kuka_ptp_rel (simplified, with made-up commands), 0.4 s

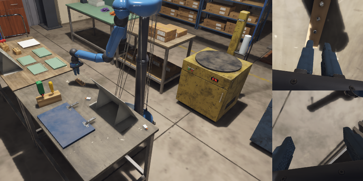R joints 74 4 100 0 -104 -74, 185 -581 116, 0 0 -100, 0 100 0, 94. L joints -10 14 84 0 -98 -33, 514 143 100, 0 1 -100, 68 74 0, 19. Torso joints 845. Base. Camera -23 1864 1166, -2 -81 -59, -100 0 4

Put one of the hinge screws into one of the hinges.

L: PTP_REL {A1 -1.90, A2 1.78, A3 -4.08, A4 0.19, A5 2.09, A6 -0.92}
